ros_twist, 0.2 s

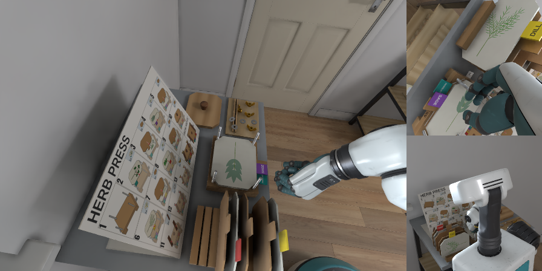R 483 -440 159, 20 -70 -68, 50 67 -55, 14, tips 15 32 125, 24 61 125, 6 61 125, -10 40 66, -22 39 59. Base. Camera 746 -232 608, -11 -58 -80, -99 9 8

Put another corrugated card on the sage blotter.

twist: {linear: {x: 0.053, y: 0.089, z: 0.037}, angular: {x: 0.87, y: -0.27, z: -1.04}}
gripper: {position: 0.013}
thumb: {thumb_x: 0.000, thumb_y: 0.000, thumb_z: 0.000}
index: {index_x: 0.000, index_y: 0.000, index_z: 0.000}
middle: {middle_x: 0.000, middle_y: 0.000, middle_z: 0.000}
ring: {ring_x: 0.000, ring_y: 0.000, ring_z: 0.000}
little: {little_x: 0.000, little_y: 0.000, little_z: 0.000}
cmd_vel: {linear: {x: 0.000, y: 0.000}, angular: {z: 0.00}}
